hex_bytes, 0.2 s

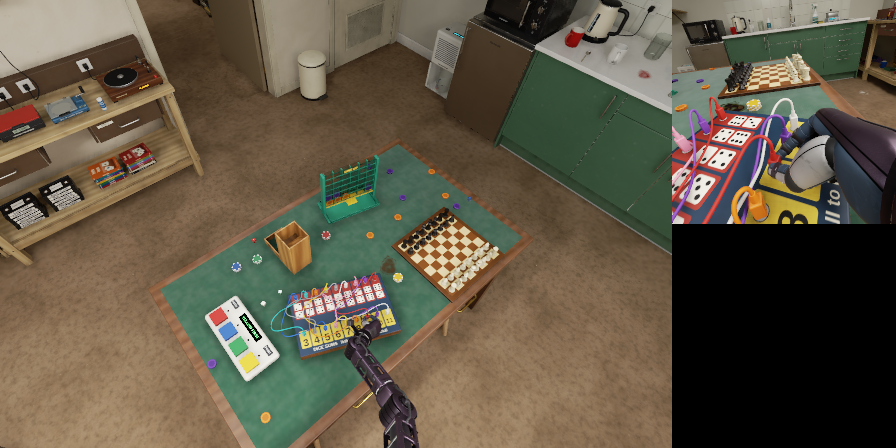R 125 1408 570, -18 69 70, 97 -1 26, 0, tips 14 31 103, 14 48 105, 5 38 52, -8 36 47, -18 35 43. Base. Camera 1472, 0 81 59, 100 0 0

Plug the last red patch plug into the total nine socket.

7DD7ED823800800800FFF800800800800800800800800800800800800800800800800800800
